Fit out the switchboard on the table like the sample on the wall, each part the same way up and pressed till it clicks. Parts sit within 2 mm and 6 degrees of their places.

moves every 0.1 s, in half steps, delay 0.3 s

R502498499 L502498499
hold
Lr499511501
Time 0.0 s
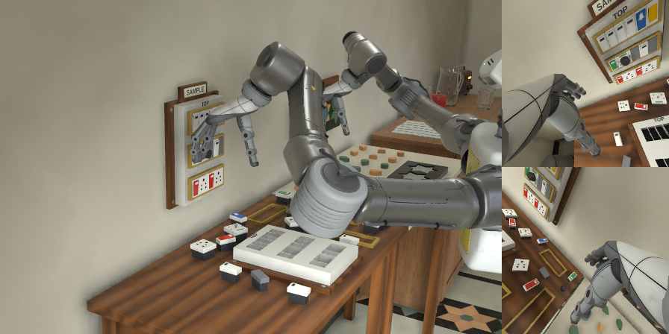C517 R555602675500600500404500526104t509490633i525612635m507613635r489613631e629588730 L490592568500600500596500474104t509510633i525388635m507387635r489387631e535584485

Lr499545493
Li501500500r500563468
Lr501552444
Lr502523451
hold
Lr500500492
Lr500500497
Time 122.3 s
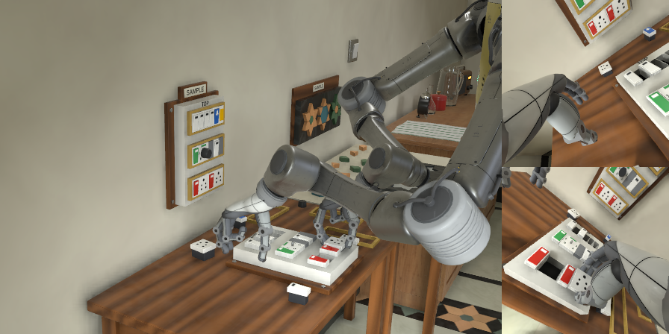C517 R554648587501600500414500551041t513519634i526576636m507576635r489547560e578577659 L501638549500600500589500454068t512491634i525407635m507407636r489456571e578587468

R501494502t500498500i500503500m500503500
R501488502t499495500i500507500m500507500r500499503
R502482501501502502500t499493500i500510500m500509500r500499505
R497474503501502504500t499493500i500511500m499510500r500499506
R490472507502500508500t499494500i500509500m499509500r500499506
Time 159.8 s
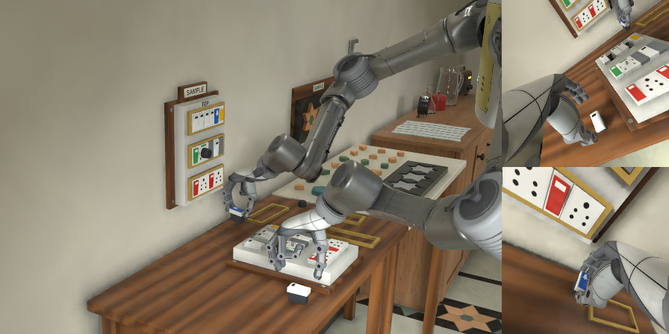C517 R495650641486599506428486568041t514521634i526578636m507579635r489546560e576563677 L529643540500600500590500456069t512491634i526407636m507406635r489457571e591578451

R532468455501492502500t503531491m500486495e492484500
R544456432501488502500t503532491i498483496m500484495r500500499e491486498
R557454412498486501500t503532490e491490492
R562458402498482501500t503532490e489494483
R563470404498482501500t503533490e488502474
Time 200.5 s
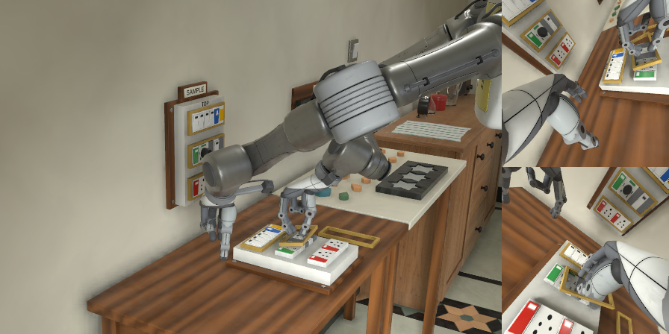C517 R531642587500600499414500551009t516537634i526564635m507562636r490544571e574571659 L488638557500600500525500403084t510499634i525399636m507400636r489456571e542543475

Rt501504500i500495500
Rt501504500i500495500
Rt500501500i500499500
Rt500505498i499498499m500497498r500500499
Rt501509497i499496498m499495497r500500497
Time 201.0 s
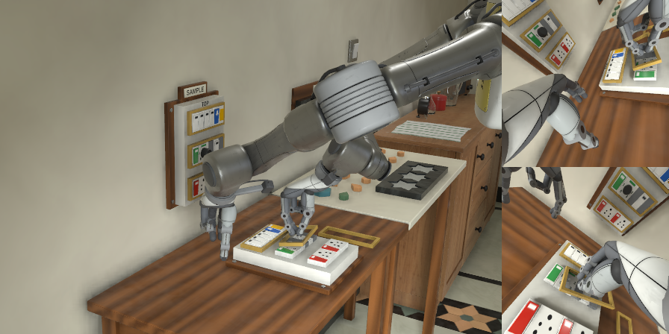C517 R531642587500600499414500551000t517543634i526557635m507555636r490544571e574571659 L488638557500600500525500403084t510499634i525399636m507400636r489456571e542543475

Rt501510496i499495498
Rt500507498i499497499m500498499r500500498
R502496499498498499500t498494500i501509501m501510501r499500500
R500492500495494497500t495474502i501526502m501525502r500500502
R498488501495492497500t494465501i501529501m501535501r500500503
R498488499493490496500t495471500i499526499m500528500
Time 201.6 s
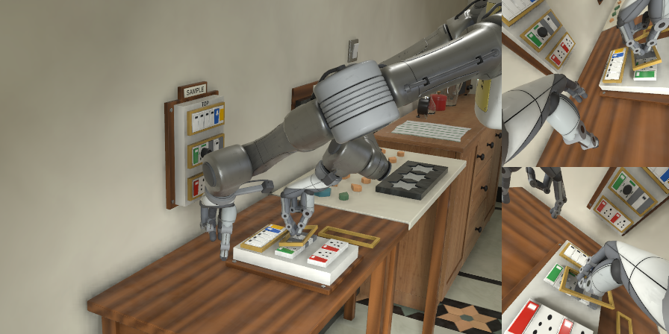C517 R531642587500600499414500551000t518546633i526556635m506553634r490544568e574571659 L488638557500600500525500403084t510499634i525399636m507400636r489456571e542543475

R499490496492488494500
R499492496492486494500i499507499
R497496497492486494500
R497498497492488494500
R498498499493490496500
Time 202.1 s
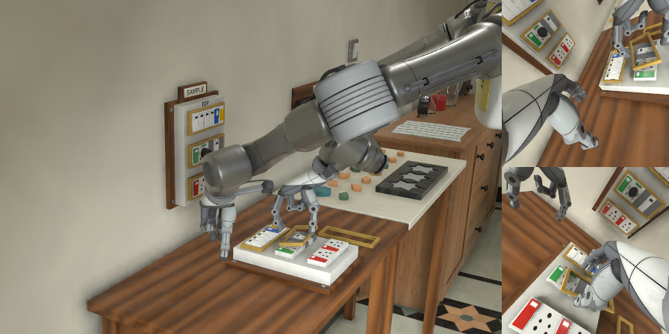C517 R530639586504600493410506543064t512511635i526590636m507591636r489544571e574569663 L488638557500600500525500403084t510499634i525399636m507400636r489456571e542543475

R500498500493492496500
R500498500495494497500
R502498499498496499500
hold
hold
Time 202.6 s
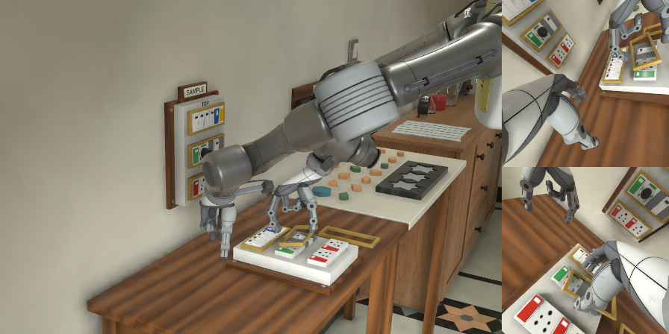C517 R529639585510599488407513533067t512509634i525592635m507592636r489544571e574567667 L488638557500600500525500403084t510499634i525399636m507400636r489456571e542543475

hold
hold
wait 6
R501510502e496498495
R501520502501500498500
R502524501
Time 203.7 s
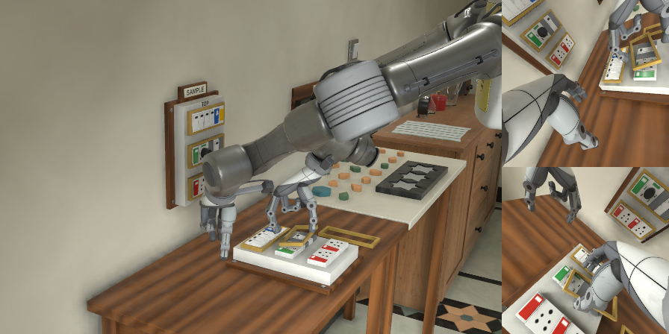C517 R529639585511599487406514531067t512509634i525592635m507592636r489544571e574567667 L488638557500600500525500403084t510499634i525399636m507400636r489456571e542543475

R504522501
R502518501
R502514501
R502510501
hold
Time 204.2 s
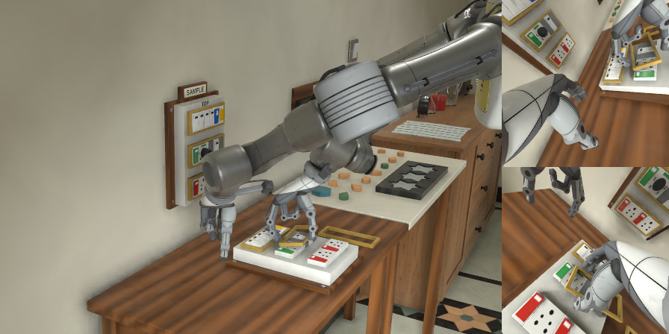C517 R529645585512598487406515531067t512509634i525592635m507592636r489544571e575569666 L488638557500600500525500403084t510499634i525399636m507400636r489456571e542543475

R502502501
Rm499502500
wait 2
R501502504500500500500t500502499i500496500m500497500
Rt501504499i500495500m500495500
Rt501504500i500495500
R502500501500500500500t501505500i500495500m500496500
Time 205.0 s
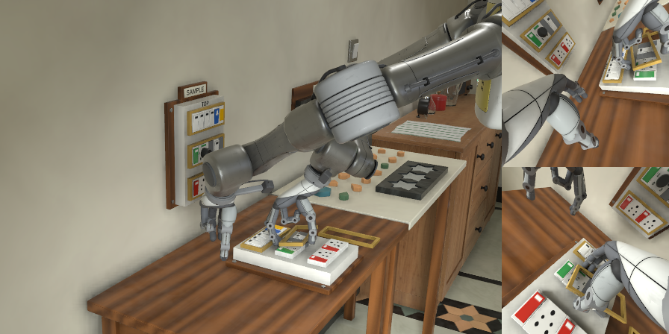C517 R529647585511599487406515531067t512509634i525592635m507591635r489544571e575570665 L488638557500600500525500403084t510499634i525399636m507400636r489456571e542543475

Rt501505500i500495500m500496500
Rt500500501i500495500m500500501
Rt500503500i500499500m500499500
Rt500508500i500498500m500497500r500500498
Rt501512499i500497500m500496499r500500497
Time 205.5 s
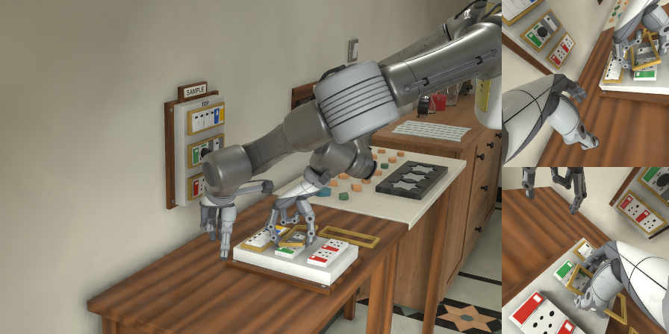C517 R529647585511599488406515531056t513514634i525586635m507585635r489544571e575570665 L488638557500600500525500403084t510499634i525399636m507400636r489456571e542543475

Rt501511499r500500497
R502496501t501511499i499494500m500494499r500500497
R502492501t501511499i499493499r500500497
R501486502t500510499r500500497
R501480502t501511499i500494499r500500497
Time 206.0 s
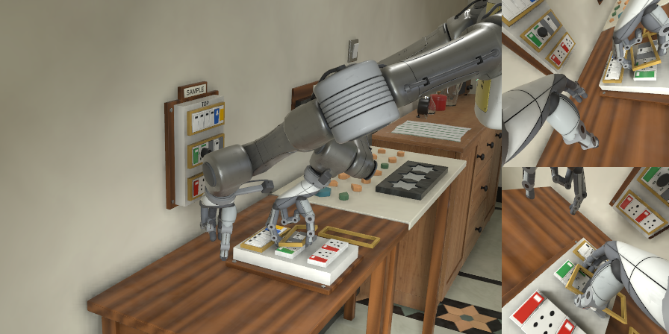C517 R529647585511599488406515531054t513515634i526585636m507585635r489544569e575570665 L488638557500600500525500403084t510499634i525399636m507400636r489456571e542543475

R502478501t501511499r500501497
R502478501t501511499r500501497
R502482501t501511499r500501497
R502486501e493488498
hold
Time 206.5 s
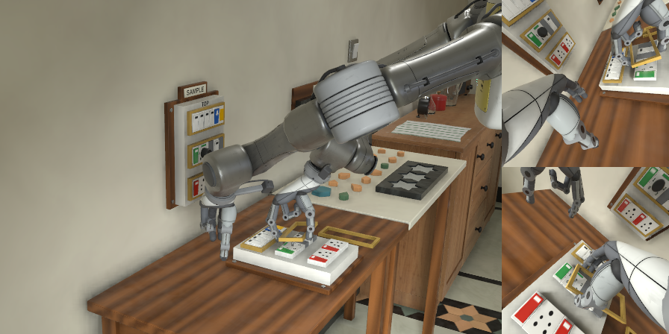C517 R529644585511599488406515531054t513515634i526585635m507585636r489544564e575569666 L488638557500600500525500403084t510499634i525399636m507400636r489456571e542543475

Rt501511499r500502499
hold
hold
R500498494503504503500
R495498483508510506500
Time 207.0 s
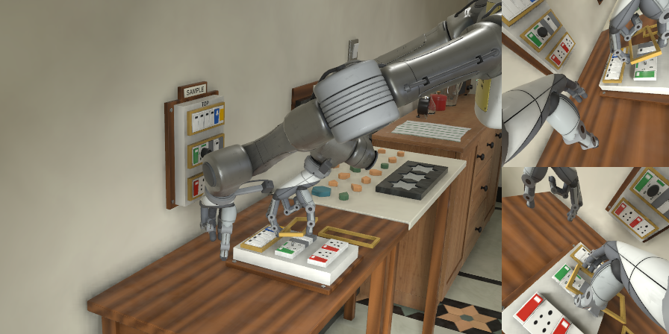C517 R529641585511599488406515531054t513515634i526585635m507585636r489546560e574567666 L488638557500600500525500403084t510499634i525399636m507400636r489456571e542543475

R491498469515518508500
R488498460517524509500
R489502464515522508500
R493506477512516507500e492504440
R499510490
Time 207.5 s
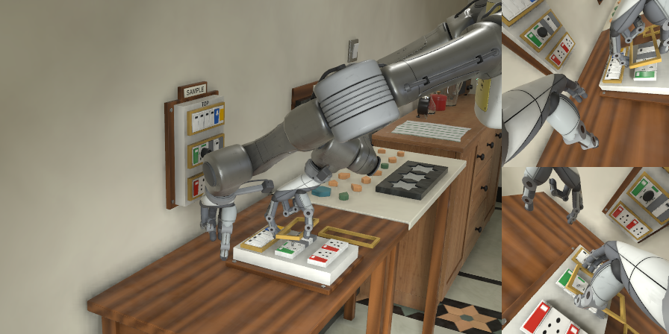C517 R527641581506600494409508541054t513515634i526585635m507585636r489547560e572568659 L488638557500600500525500403084t510499634i525399636m507400636r489456571e542543475

R502508499
R503506503
hold
hold
hold
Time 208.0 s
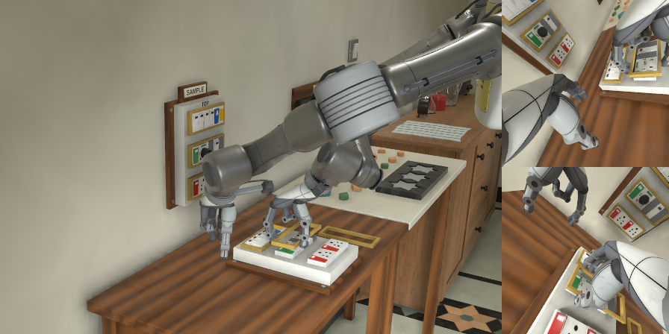C517 R525643576503600501413502550054t513515634i526585635m507585636r489547560e571570646 L488638557500600500525500403084t510499634i525399636m507400636r489456571e542543475

hold
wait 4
R502500501
R502502501
R502506501
R502510501
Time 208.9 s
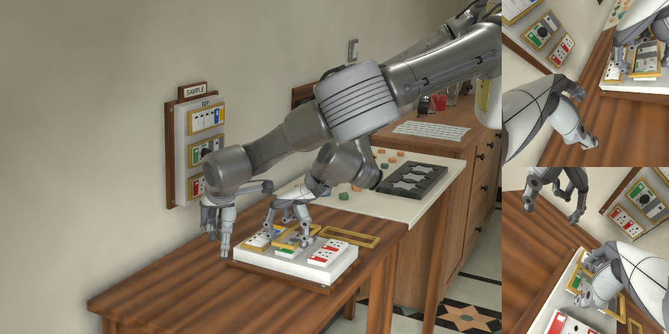C517 R525644576502600501413502550054t513515634i526585635m507585636r489547560e571571646 L488638557500600500525500403084t510499634i525399636m507400636r489456571e542543475

R502510501
R502508501
R502508501
R502508501
R502506501
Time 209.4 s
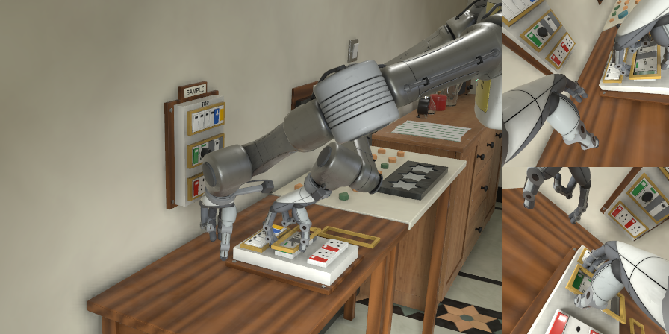C517 R525646576502600501413502550054t513515634i526585635m507585636r489547560e572572645 L488638557500600500525500403084t510499634i525399636m507400636r489456571e542543475

R502504501
R502504501
R502504501
R502506501
hold
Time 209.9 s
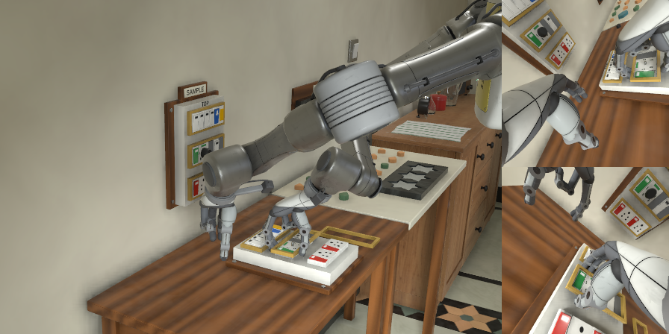C517 R525648576502600501413502550054t513515634i526585635m507585636r489547560e572573645 L488638557500600500525500403084t510499634i525399636m507400636r489456571e542543475

hold
R502502501t501506500i499497500m500497500
R502500501t500501500i500500501m500500501
R502498501t500499500i500501500m500501500
hold
R502496501t500499500i500501500m500501500
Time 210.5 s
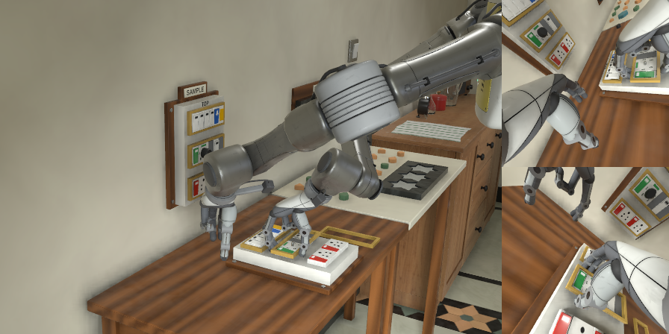C517 R525649576502600501413501550054t513514634i526584635m507585635r489547560e573573645 L488638557500600500525500403084t510499634i525399636m507400636r489456571e542543475

R502494501t500499500i500501500m500502500
R502490501t500497500i500504500m500504500
R502488501i500503500m500503500
R502486501t500499500m500502500r500499503
R502486501r500497506
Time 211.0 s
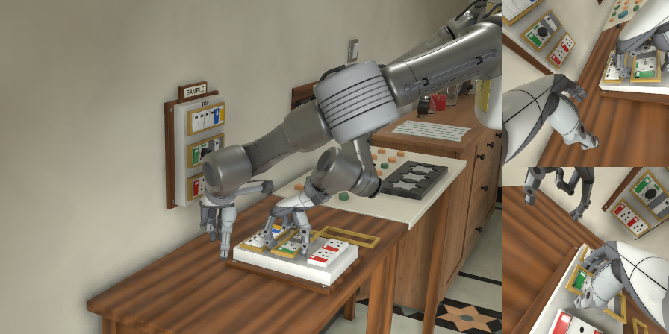C517 R525648576502600501413502550058t512512634i526587635m507587636r489547560e572573645 L488638557500600500525500403084t510499634i525399636m507400636r489456571e542543475

R502490501t500501500r500497507
Rr500498507
hold
Rr500500503
R504498505t500501500i500498500m500498500r500500502
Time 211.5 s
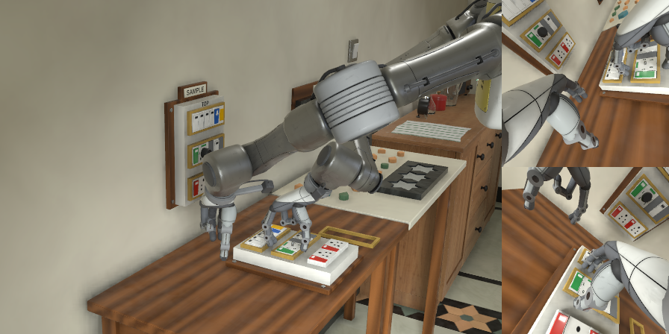C517 R525645576502600501413502550062t512511634i526589635m507590636r489544567e572572645 L488638557500600500525500403084t510499634i525399636m507400636r489456571e542543475

R511498516t501505500i500495500m500495500e497494511
R516498526t501508500m500495500
R520498532499500502500t501505500i500495500m500494500
R521500535t501504500i500495500m500494500
R521500534499500502500t501504500i500495500
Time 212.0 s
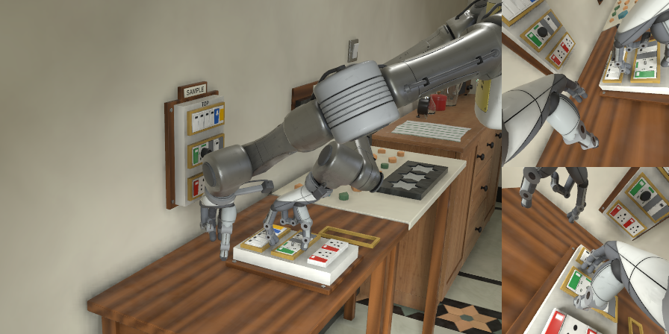C517 R526645578502600501413501550056t513514634i526586636m507586636r489543571e572572647 L488638557500600500525500403084t510499634i525399636m507400636r489456571e542543475

R518500532499500502500i500497500
R513506521t500504499i500497499m500497499r500500499
R506516507t500501500i499500500m500500499r499500500e502502499
R502524501i500501500m500501500r500500501e502504491
R502532501r500500501
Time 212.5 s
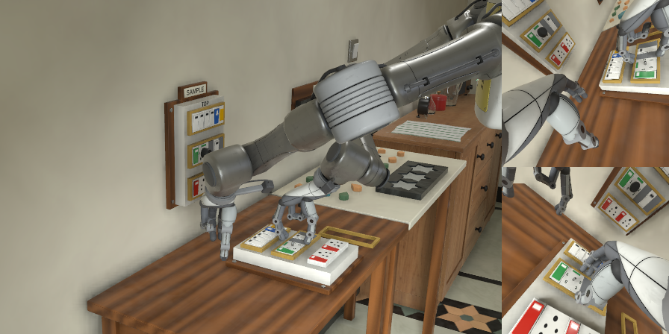C517 R530646587500600500413500550042t514521634i526580635m507580636r489543571e574573657 L488638557500600500525500403084t510499634i525399636m507400636r489456571e542543475

R504532501t500504500i500499500m500501502
R504528501t500508499i500496499m500498501r500500497
R504512501t501511498i500495499m500497501
R502494501t501511498r500500497
R502482501t501510499r500500497
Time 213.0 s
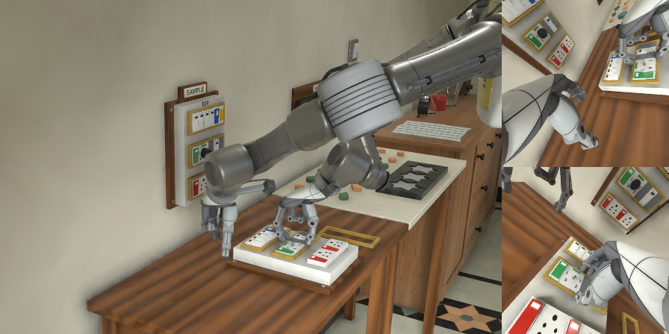C517 R530647587499600500413499550042t514521634i525579635m507579633r489543572e575573657 L488638557500600500525500403084t510499634i525399636m507400636r489456571e542543475

R502476501t501510499r500500497
R505482503t499494501i500504501m500503501r500500503
hold
Rm500503501r500500504
R502500499
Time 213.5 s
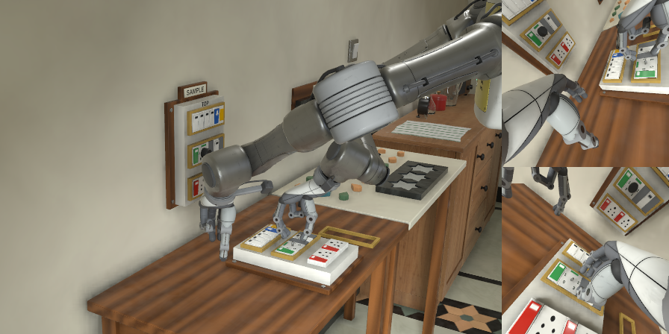C517 R530644587500600500413500550029t515530633i526575634m507576634r489543567e574572658 L488638557500600500525500403084t510499634i525399636m507400636r489456571e542543475

hold
R504496505500498500500t500498500i500502500m500502500 L506498505
R505490517500492500500t499497500i500504500m500503500 L516496512500502500500
R507486536500484500500i500503500m500503500 L530496522500504500500
R509488564500470500500 L548498540500508500500
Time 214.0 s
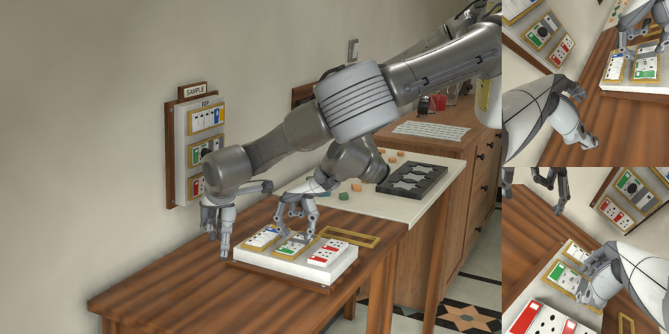C517 R531644587500600500413500550042t514522634i526579635m507580635r489543571e574572658 L488638557500600500525500403084t510499634i525399636m507400636r489456571e542543475

R511492591500456500500e517448614 L567498555500512500500
R514496611498442501500e530430635 L584498571500516500500
R518498624498434501500e548420644 L594498578500520500500
R520498628500430500500e562416638 L597500579500526500500
R520498628499430498500e572418620 L596498578502528499500
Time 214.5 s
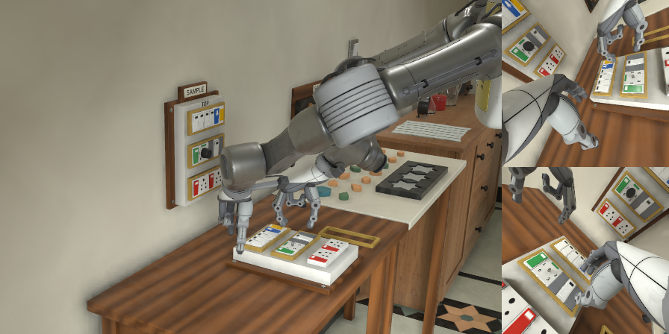C517 R532641602500600500403500524048t513519634i526583635m507583635r489543571e576565675 L499638566500600500518500402084t510499634i525399636m507400636r489456571e542544475

R517498626498428499500e575420603 L597498579502532499500
R518498628498428499500e571426583 L597500579502534499500
R516498631499428498500e561434563 L595498580502536499500
R516498629499430498500e549444546 L594498578500536500500
R518498628498430499500e536460529 L596498578500534500500
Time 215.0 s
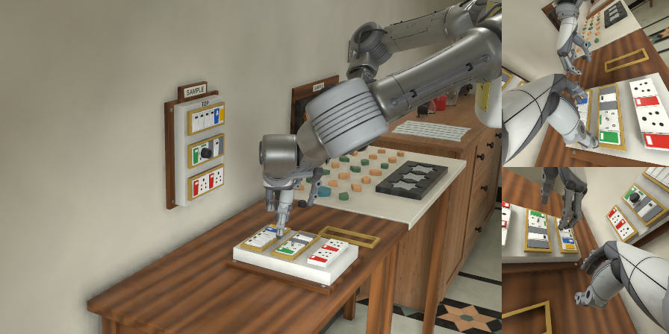C517 R537641636500600500408500460048t513519634i526583635m507583635r489543571e592544708 L525638588500600500492500400084t510499634i525399636m507400636r489456571e540551483

R515498625498432501500e519474515 L596498578502530499500
R517502618501438498500e506488505 L596500578502524499500
R513504598499448498500e495504497 L593502574500520500500
R509512572499464498500 L583508567502518499500
R505520544501478498500 L571520556501514498500
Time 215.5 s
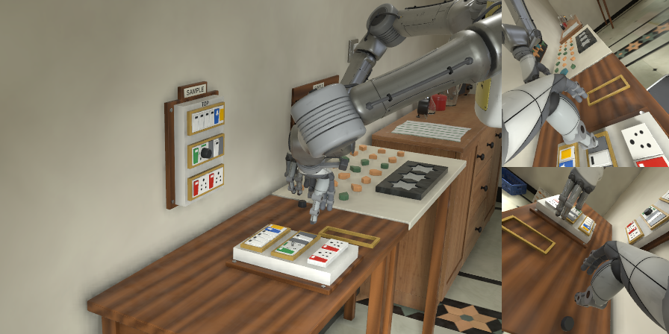C517 R541642672499600500455499411048t513519634i526583635m507583635r489543571e606530721 L553638612500600501461501408084t510499634i525399636m507400636r489456571e535559506

R501520518502490499500 L551530539502510499500
R501516502 L532534522
R501512498502500499500 L517526507500502500500
R501510498 L506518500
R501506498 L501512498
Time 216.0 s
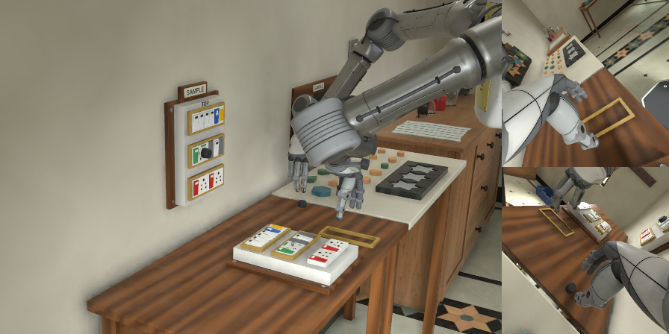C517 R542646684500600499473499404048t513519634i526583635m507583635r489543571e605534720 L568643625500600501450501413084t510499634i525399636m507400636r489456571e537566521

R501504498 L501510498
L501508498
L501506498
hold
R501498498
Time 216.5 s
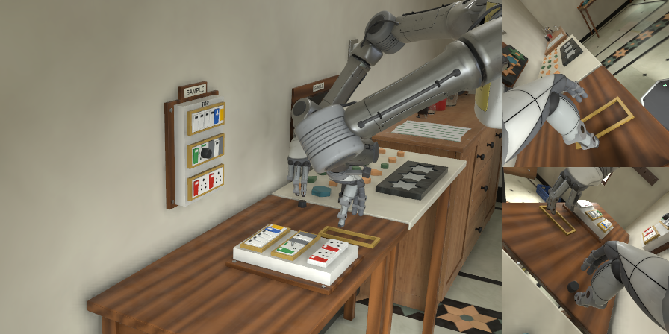C517 R543648684500600500473500404048t513519634i526583635m507583635r489543571e605536719 L569648626500600501450501413084t510499634i525399636m507400636r489456571e539570523

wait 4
R503496495 L501498496
hold
L501498496
R501498498
hold
